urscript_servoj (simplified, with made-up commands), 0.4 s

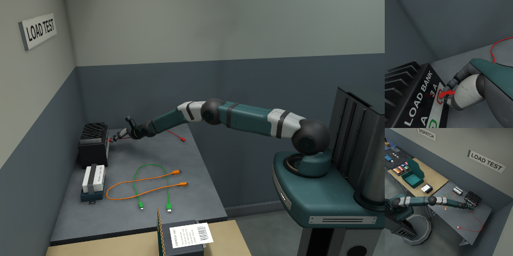R joints 33 82 40 -5 81, 817 -444 60, 89 14 -44, 7 -98 -16, 0, tips 9 39 123, 16 59 126, 6 45 63. Torso joints 663. Base. Camera 425 793 705, 0 -90 -43, -100 0 0
servoj([0.5705, 1.4274, 0.6904, -0.0854, 1.4199])
rq_move(255)
set_thumb([0.009, 0.039, 0.123])
set_index([0.016, 0.059, 0.126])
set_middle([0.006, 0.045, 0.063])
set_torso([0.663])
set_base([0.000, 0.000, 0.0000])

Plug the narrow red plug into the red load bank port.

servoj([0.5619, 1.4599, 0.6451, -0.0742, 1.4192])
set_thumb([0.018, 0.067, 0.110])
set_index([0.022, 0.026, 0.110])
set_base([0.000, 0.000, -0.0001])
